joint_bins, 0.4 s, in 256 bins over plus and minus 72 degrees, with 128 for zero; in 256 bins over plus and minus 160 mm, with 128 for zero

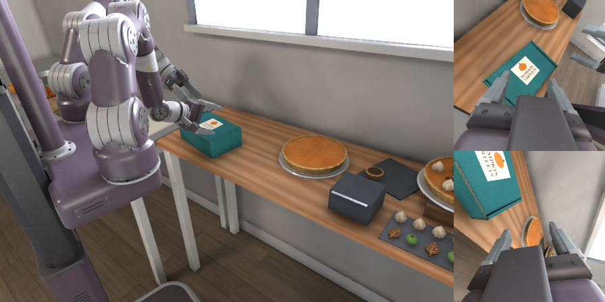R joints -54 25 48 98 59 -56 -98, 436 56 178, 87 -1 -49, 49 -1 87, 80. L joints 32 40 19 95 -118 -55 45, 475 261 186, 31 -66 -69, -82 -55 16, 80. Torso joints 830. Base. Camera -82 -809 675, 46 71 -53, 81 -58 -9

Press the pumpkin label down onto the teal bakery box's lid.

done
